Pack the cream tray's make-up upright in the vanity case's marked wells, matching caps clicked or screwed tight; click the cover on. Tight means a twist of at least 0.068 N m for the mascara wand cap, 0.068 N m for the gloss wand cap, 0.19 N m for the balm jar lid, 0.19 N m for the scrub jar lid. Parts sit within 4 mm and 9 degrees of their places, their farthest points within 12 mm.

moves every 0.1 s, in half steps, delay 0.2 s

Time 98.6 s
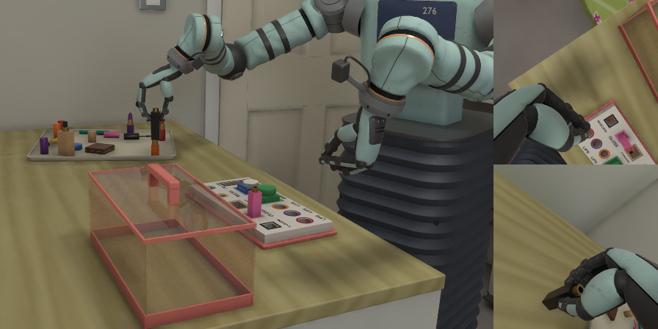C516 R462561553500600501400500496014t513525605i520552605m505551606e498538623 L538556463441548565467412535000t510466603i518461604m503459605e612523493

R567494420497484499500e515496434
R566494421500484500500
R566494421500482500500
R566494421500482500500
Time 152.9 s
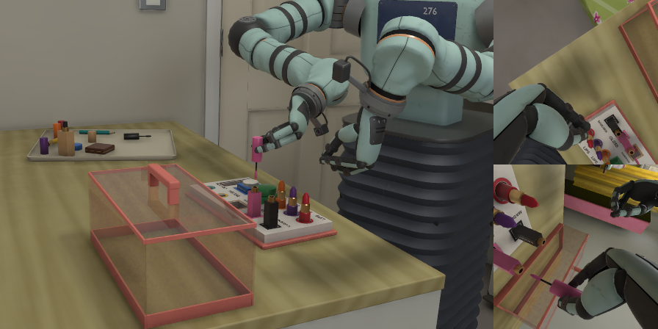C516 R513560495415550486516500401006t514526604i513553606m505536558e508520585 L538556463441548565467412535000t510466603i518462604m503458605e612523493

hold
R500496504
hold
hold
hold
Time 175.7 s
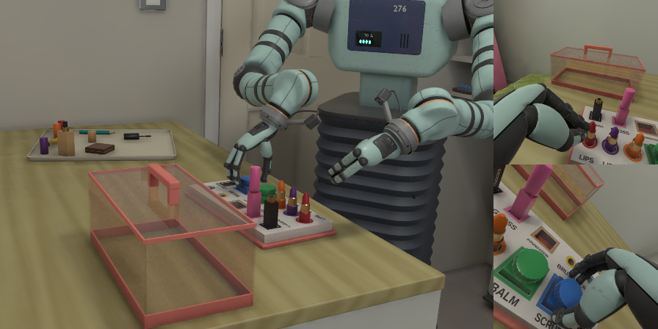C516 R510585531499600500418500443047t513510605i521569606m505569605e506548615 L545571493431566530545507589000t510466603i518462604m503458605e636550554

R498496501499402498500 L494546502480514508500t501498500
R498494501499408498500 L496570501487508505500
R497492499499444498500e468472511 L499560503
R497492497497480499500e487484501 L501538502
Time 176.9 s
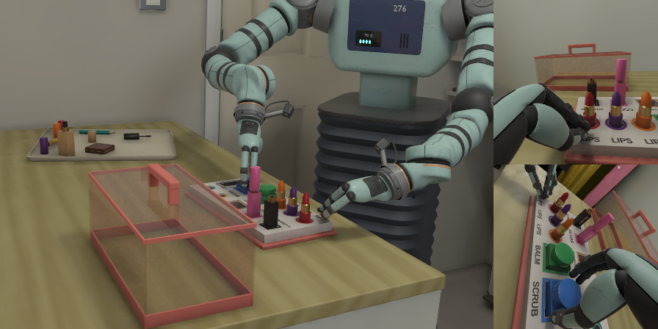C516 R510585531500600499486499401047t513509605i520569606m505569605e490539624 L542587492430566526553525581000t510466603i519462604m503458605e628550557

hold
R502498499
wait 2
R502496499502502499500t500503500i500498500m500497500
R502496499502506499500t500505500i500496500m500495500
R500498500500506500500t500505500i500495500m500495500
R500498500500512500500t500505500i500495500m500495500
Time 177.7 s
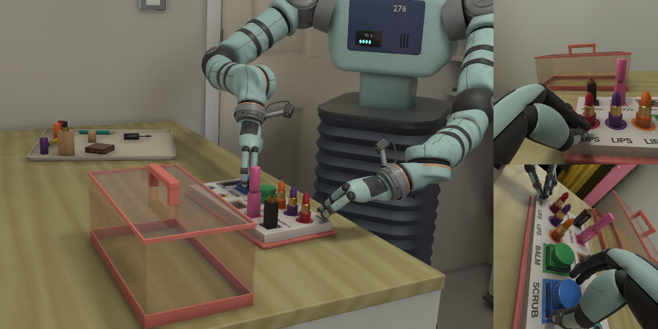C516 R510585530500600500485500401045t513511605i520568606m505568605e490539624 L542587492430566526553525581000t510466603i519462604m503458605e628550557

R500498500500544500500t500504500i500494500m500495500
R500498500500578500500t500499500i500494500m500495500 Li500498500
R502498499500594500500i500494500m500494500
R503498501501598502500t501506499i500497499m500498499
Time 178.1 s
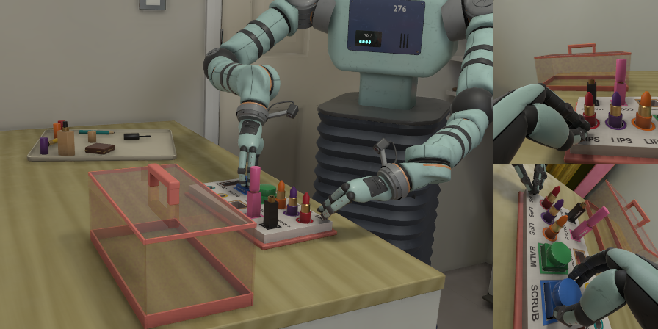C516 R510585530501600500462501408035t512514605i520562606m505562606e495543621 L542587492430566526553525581000t510466603i519462604m503458605e628550557

R503498501501598502500t502518497i500495499m500494498
R501498502499598503500t503527493i499490497m499490496
R501498502501598502500t503528492i498488497m499487495
R501496502501600502500t503528492i498486496m499485495e592474432
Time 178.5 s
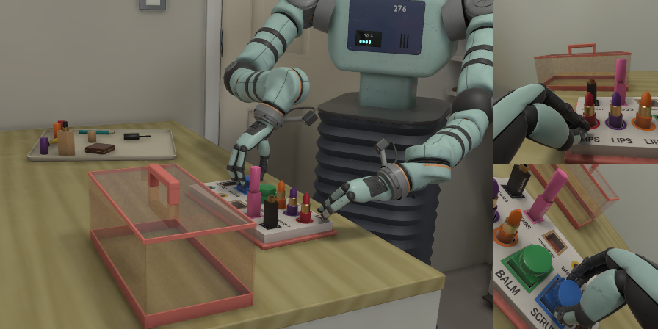C516 R510585530501600500410501457032t512516604i520559606m506560605e512548611 L542587492430566526553525581000t510466603i518461604m503458605e628550557

R503498501501598502500
R503498501501590502500
R506498504503556501500t503528491
hold
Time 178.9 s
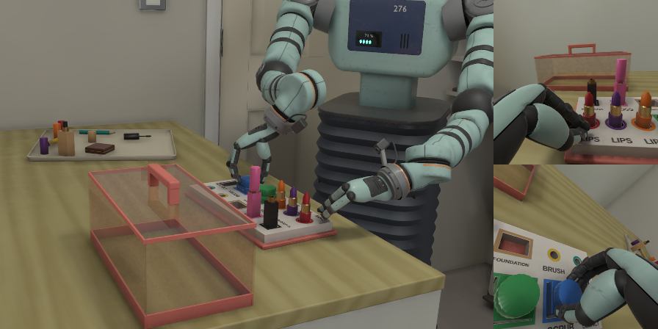C516 R510585530501600499404501530030t512516604i520559605m505560605e530538597 L542587492430566526553525581000t510466603i518461604m503458605e628551557

hold
hold
R501498502500502500500t502521494i499489497m500489496
R501498502500504500500t501507499i500496499m500496499
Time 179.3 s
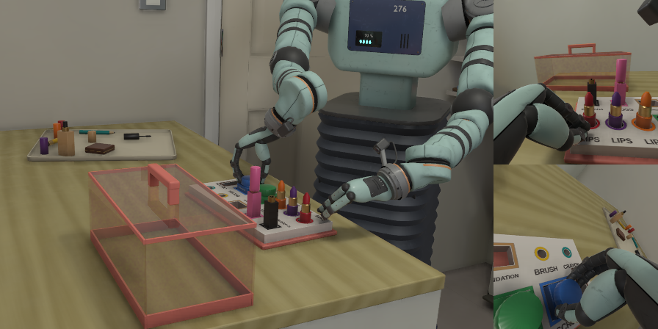C516 R510585531500600500411500545030t512517604i520559605m505560606e532535595 L542587492430566526553525581000t510466603i518461604m503458605e628551557

Rt500499500i500501500m500501500
R501496502500490500500t500499500m500501500
R500498500500454500500t500499500i499502500m500502500
R498498501498420501500t500498500i500502500m500502500e440570560
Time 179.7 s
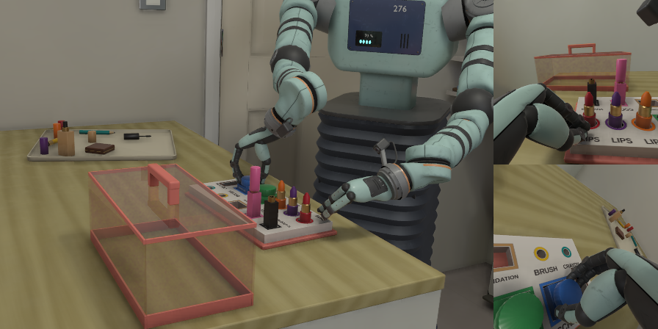C516 R510585531500600500411500545034t512515605i521561605m505562606e532536595 L542587492430566526553525581000t510466603i518461604m503458605e628551557

R499498503500406500500t500495500i500506500m500505500
R501500502502400499500t500494500i500508500m500507500
R502500499500400500500t501496500i500506500e401506560
R503500501500400500500m500503499
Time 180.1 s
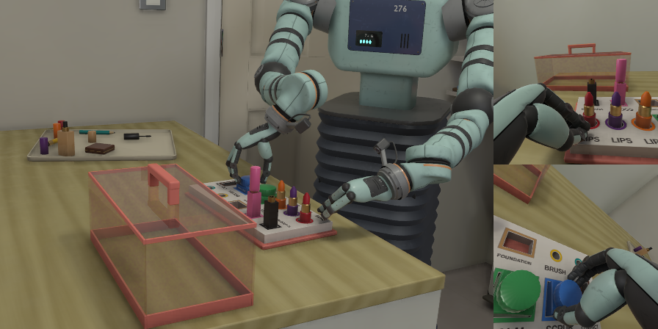C516 R510585530500600500401500487041t512512605i520565606m505566606e516548609 L542587492430566526553525581000t510466603i518461604m503458605e628550557

R501498502501400497500
R498498501501400497500
R500498500499400498500
R499496498499408498500
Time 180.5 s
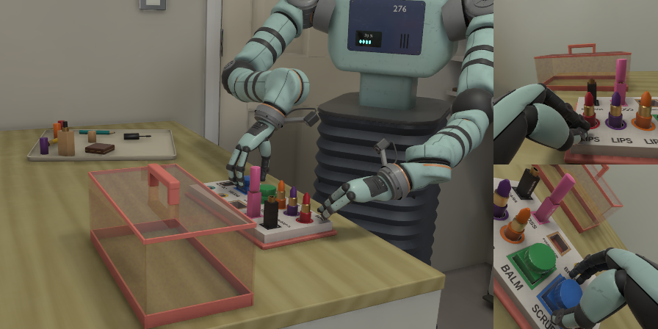C516 R511585531500600501437500422048t513509605i520569606m505570605e497544620 L542587492430566526553525581000t510466603i518461604m503458605e628551557

R497494499499442498500
hold
hold
hold
